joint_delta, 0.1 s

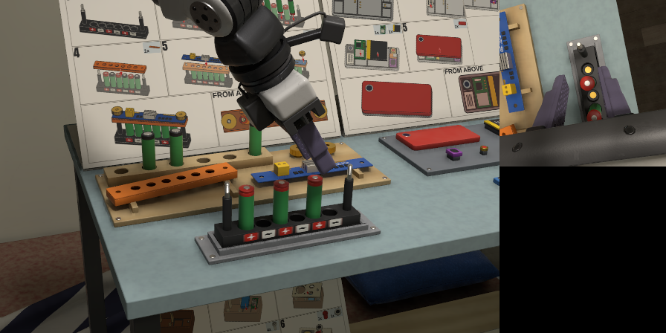R joints -52 103 90 118 106 68 -60, 777 -83 106, 50 -10 -86, -20 -98 -1, 35. Torso joints 616. Base. Camera 297 -695 438, 49 77 -41, 85 -53 1

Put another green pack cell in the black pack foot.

R464513476519479512500502 B500500500
